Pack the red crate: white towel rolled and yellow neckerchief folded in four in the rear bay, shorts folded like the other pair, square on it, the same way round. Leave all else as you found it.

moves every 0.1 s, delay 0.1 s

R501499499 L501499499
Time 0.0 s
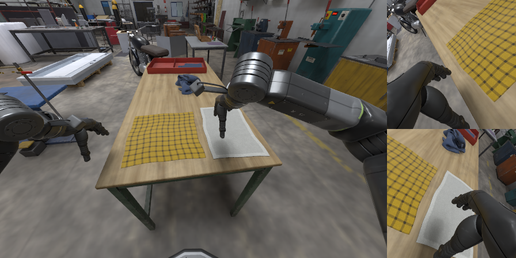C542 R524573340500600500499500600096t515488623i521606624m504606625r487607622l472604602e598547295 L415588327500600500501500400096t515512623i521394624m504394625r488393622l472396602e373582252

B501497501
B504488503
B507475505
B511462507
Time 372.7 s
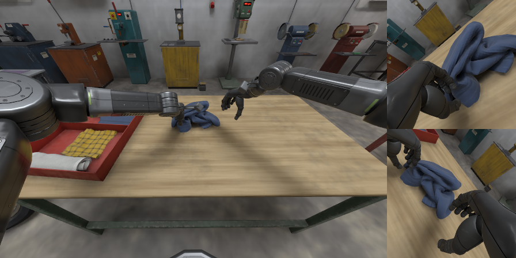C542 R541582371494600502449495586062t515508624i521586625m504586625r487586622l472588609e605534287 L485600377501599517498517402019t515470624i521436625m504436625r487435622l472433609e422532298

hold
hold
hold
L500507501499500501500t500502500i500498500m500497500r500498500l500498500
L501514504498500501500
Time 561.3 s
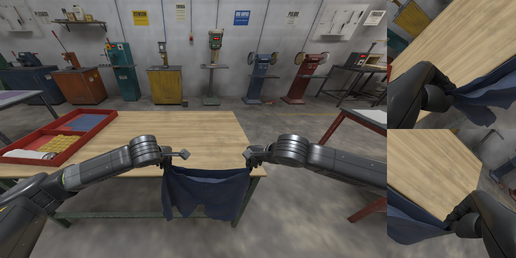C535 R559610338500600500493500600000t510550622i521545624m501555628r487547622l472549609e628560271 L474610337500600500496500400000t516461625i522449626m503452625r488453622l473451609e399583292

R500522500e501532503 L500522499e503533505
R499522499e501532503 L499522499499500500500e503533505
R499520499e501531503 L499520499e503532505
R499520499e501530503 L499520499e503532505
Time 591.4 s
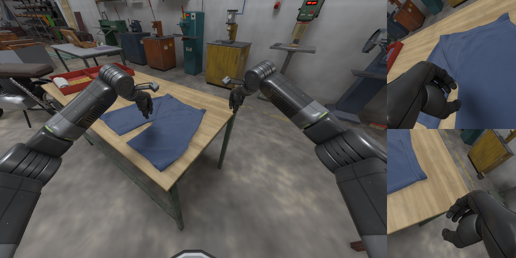C542 R549586384500600500493500600021t515529624i521565626m504565625r487566622l472567609e593562298 L449586373500600500496500400021t515471624i521435625m504435625r488435622l472433609e402569292

B513426567
B513425569
B513426569
B513427568
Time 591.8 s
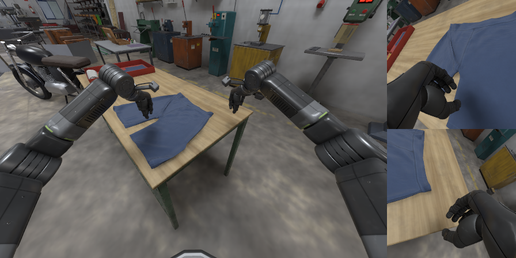C542 R549586384500600500493500600021t515529624i521565626m504565625r487566622l472567609e593562298 L449586373500600500496500400021t515471624i521435625m504435625r488435622l472433609e402569292

B512429566
B512430565
B512432563
B512432563
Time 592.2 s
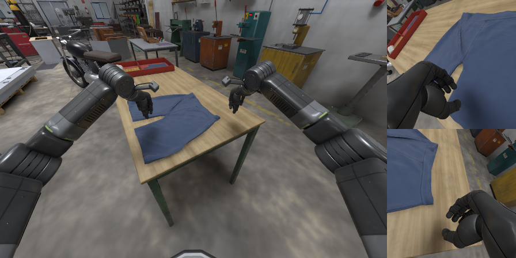C542 R548586384500600500493500600021t515529624i521565626m504565625r487566622l472567609e593562298 L449586373500600500496500400021t515471624i521435625m504435625r488435622l472433609e401569292

B511435561
B510438557
B510441554
B509444552
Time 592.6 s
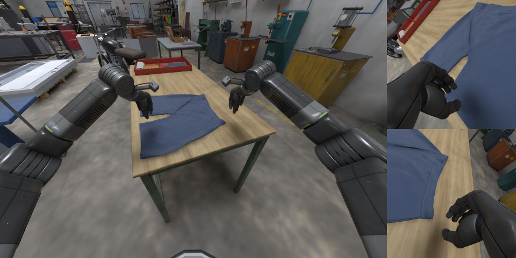C542 R548586384500600500493500600021t515529624i521565626m504565625r487566622l472567609e593562298 L449586373500600500496500400021t515471624i521435625m504435625r488435622l472433609e401569291

B508447549
B508450545
B507454542
B506458539
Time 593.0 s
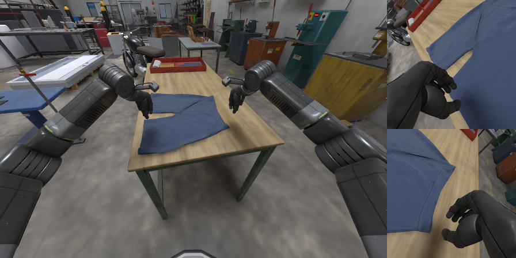C542 R549586384500600500493500600021t515529624i521565626m504565625r487566622l472567609e593562298 L449586373500600500496500400021t515471624i521435625m504435625r488435622l472433609e401569291

B505463535
B505467531
B504471526
B503476522
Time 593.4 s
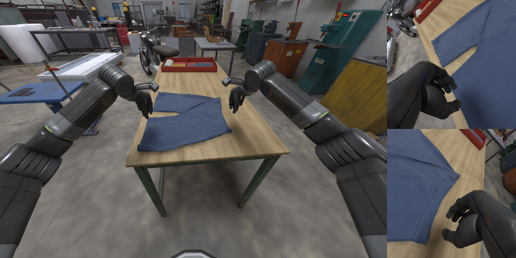C542 R548586384500600500493500600021t515529624i521565626m504565625r487566622l472567609e593562298 L449586372500600500496500400021t515471624i521435625m504435625r488435622l472433609e401569291

B503481518
B502485514
B501490509
B500495505
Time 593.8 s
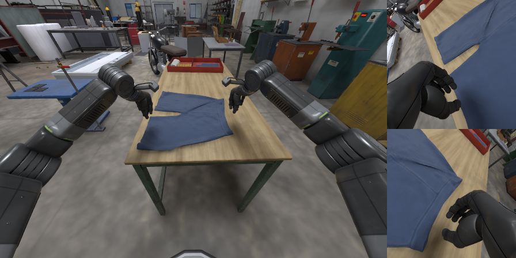C542 R549586384500600500493500600021t515529624i521565626m504565625r487566622l472567609e593562297 L449586372500600500496500400021t515471624i521435625m504435625r488435622l472433609e401568291

hold
hold
hold
hold
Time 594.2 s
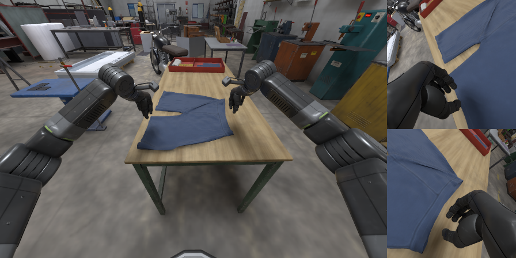C542 R549586384500600500493500600021t515529624i521565626m504565625r487566622l472567609e593562298 L449586372500600500496500400021t515471624i521435625m504435625r488435622l472433609e401569291

hold
R498503496499499500500t500497500i500503500m500503500r500503500l500504500 L500503494499498500500t500503500i500497500m500497500r500496500l501497500
R496508494498498500500t500491500i500509500m500509500r500509500l500509500 L499508489498497500500t500509500i500491500m500491500r500491500l501491500
R495511493498497500500t500486500i500514500m500514500r501512500l500513500 L498511487498496500500t500514500i500486500m500486500r500489500l500487500
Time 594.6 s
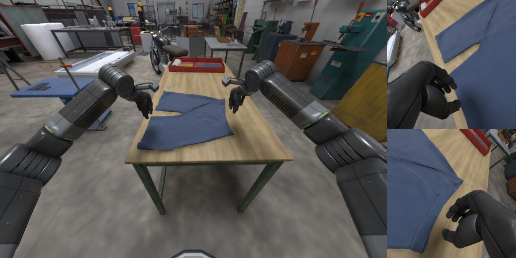C542 R548587384500600499493501600022t515528624i521566626m504566625r487566622l472568609e593562297 L449586372500600500497500400023t515472624i521435625m504434625r488434622l472432609e401569291

R495510493498497500500t500485500i500514500m500514500r501513500l500514500 L498511487498496500500t500515500i500486500m500486500r500488500l500486500
R495510493498497499500t500490500r500509500 L498510487498495500500i500491500r500490500
R495510493498498499500 L499510487498495499500
R495511493498498500500 L499511487498496499500
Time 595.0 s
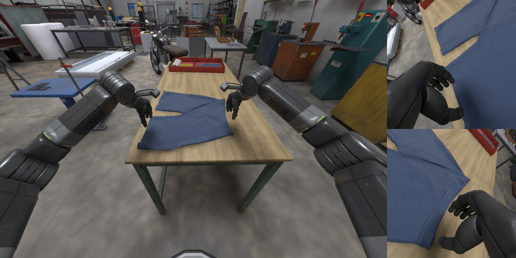C542 R546591381501600496489504599054t515512624i521582626m504582625r488581622l472585610e594564297 L448591367500600497503497400055t515488624i521419625m504419625r488420622l472415609e399571289

R495510493498497500500r500501500 L499511487498496500500
R495510494498497500500 L498510487497496500500
R495510494498497500500 L499510487497496500500
R495511493498498500500 L499510487498496500500
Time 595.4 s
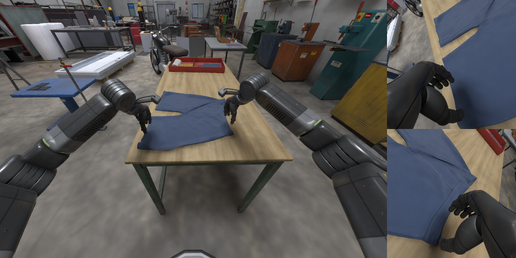C542 R544596379501600494485507599057t515510624i521583626m504583625r487583622l472586610e594567297 L448596362501600494509494401057t515489624i521418625m504418625r488417622l473415609e397574287

R495510493498498499500 L499511487498495500500
R495510493498497499500 L498511487498495500500
R494510493498497500500 L498510487497496500500
R495511493498497500500 L499510487497496500500
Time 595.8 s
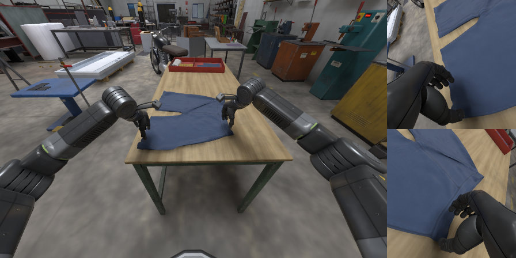C542 R542600377502600491483509598057t515510624i521583626m504583625r487583622l472586610e593569297 L447600357501600491514491401057t515489624i521418625m504418625r488417622l473415609e396577285

R495510493498498500500 L499510488498496499500
R495510493498497500500 L499511487498496499500
R495512494498497500500 L499512488498496500500
R497517496 L499516492
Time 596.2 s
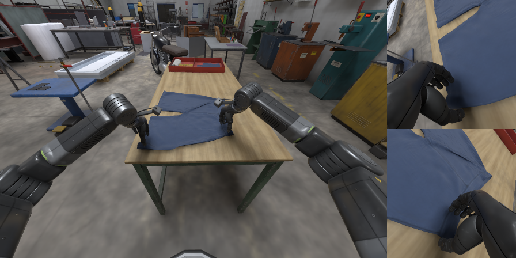C542 R540605374503599488478512597057t515510624i521583626m504583625r487583622l472586610e593571296 L446606352503599488521487403057t515489624i521418625m504418625r488417622l473415609e394579283

R499521498 L500521496
R501516499 L500516499
R501508499 L501508499
R501502499 L500502499
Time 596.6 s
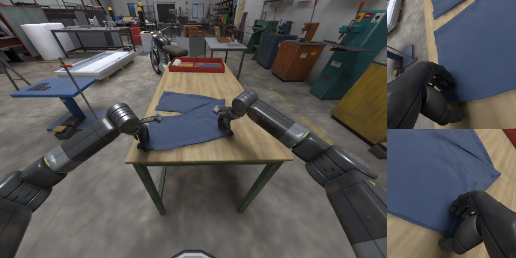C542 R539613373503599486477514596057t515510624i521583626m504583625r487583622l472586610e593575295 L446613350503599486523486404057t515489624i521418625m504418625r488417622l473415609e394583281

R501502497 L501502498
R504501489500502500500e508499496 L504501494500501500500e498498499
R508501480500503500500 L507501489500502500500
R511501474499503500500 L509500485500503500500
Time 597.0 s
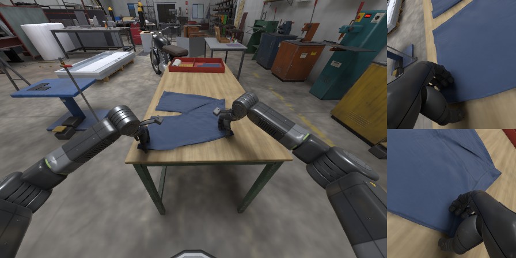C542 R540614372503599487477513597058t515510624i521583626m504583625r487583622l472586610e594575295 L447614350503599487522487403057t515489624i521417625m504417625r488417622l473415609e393583280

R511501473499503500500 L509500485499504500500
R511501474499503500500m499499500 L509500485499504500500m500499500
R511501474499504499500 L509500485499503500500
R511500473499504499500 L509500485500503500500
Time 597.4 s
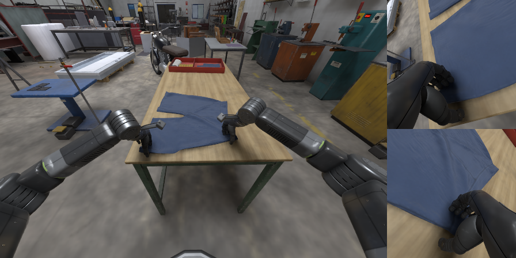C542 R543614364502599487481513597058t515510624i521583626m504584625r487583622l472586610e603576289 L450614345502599487518487403058t515489624i521417625m504417625r488417622l473415609e392583280

R511500473499504500500m500498500 L509500485499503500500
R511501474499503500500 L509500485499504500500
R512500474499503500500 L510500485499504500500
R511500474499503500500m500497500 L509500485500504500500i501501500m501501500
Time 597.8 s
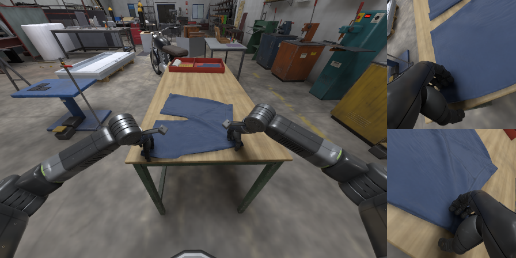C542 R548614352502599488487513598058t515510624i521583626m504584625r487583622l472586610e610577283 L454614339502599487514487402058t515490624i521417625m504416625r488417622l473415609e392584279

R511500474499504500500i500499499 L509500485500503500500
R511500473499504500500e515496485 L509500485499503500500
R511500473499504500500e515495484 L509500485499503500500m500500501
R510500474499503500500e514496484 L509500485499504499500
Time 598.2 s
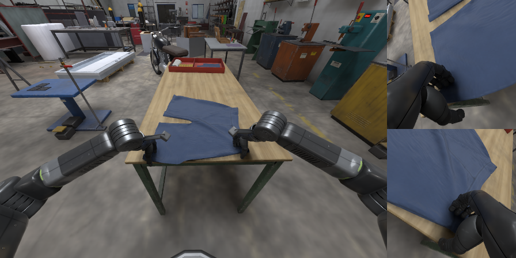C542 R552614342501599487491513599057t515510624i521582625m504583625r487583622l472586610e616577277 L457614333501599487509487401058t515490624i521417625m505417625r488417622l473415609e392585278

R510500474499503500500i500501501m500498501e513497484 L509500485500504499500
R510500474499503500500 L509500485500503500500i500501500
R510500476499503500500 L508500486499503500500
R507501484m500498500 L506500491i499501500m499500500
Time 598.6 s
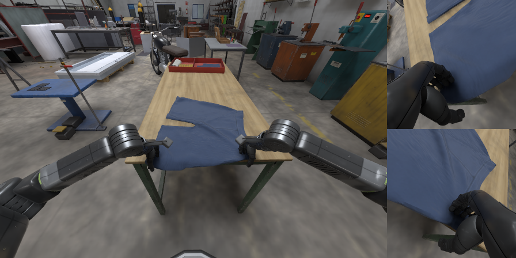C542 R556614332500599487495513599058t515510624i521583625m504583626r488583622l472586610e622575270 L461614328501599487504487401058t515490624i522417625m504417626r488417622l473415609e392586278

R503501493
hold
hold
Li500500501
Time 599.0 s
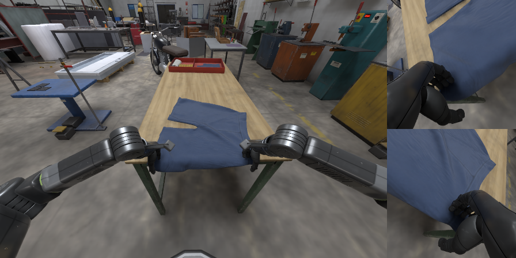C542 R558614328500599487497513599057t515510624i521583626m504583625r488583622l472586610e624575267 L462614326500599486503486401057t515490624i521418625m504417625r488417622l473415609e392586278

hold
Li500499500
Li501499500m501499500
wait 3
Rm500499500 Li500499500
Ri500500499
R500501498
R500501496 Li500498499
R500501494
R500501493i500500501
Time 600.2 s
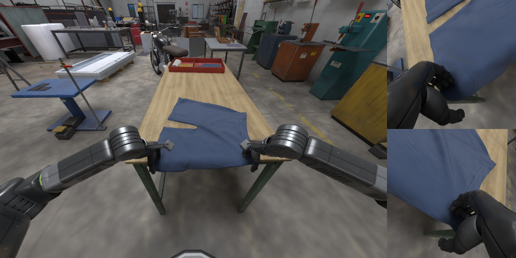C542 R558614328500599487497513599058t515510624i521583625m504583625r488583622l472586610e625574267 L462614326500599486503486401058t515490624i521418626m504417625r488417622l473415609e392586278

R500501493
R500501493 Lm500499500
R500500493503501500500 L500499498504500500500i501499501
R500498494510501500500 L500498494512500500500
